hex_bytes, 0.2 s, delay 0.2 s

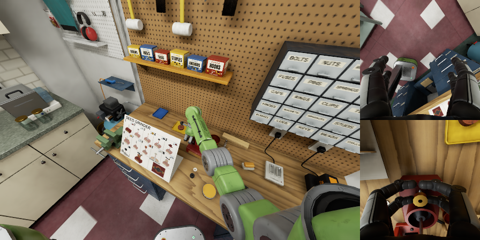R 79 716 528, 0 100 0, 53 0 85, 3, tips 19 -13 127, 18 6 126, -18 20 130, -18 -20 130. L -677 545 -3, 0 100 0, -25 0 97, 126, tips 18 74 147, 18 -74 147, -18 -74 147, -18 74 147. Base. Head -6 44. Camera 802, 0 70 71, 100 0 0

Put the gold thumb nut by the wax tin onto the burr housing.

80480480B800800800FB7800800800800800800800800800800800800800800800800800800000800800800800800800800800800800800800800800800800800
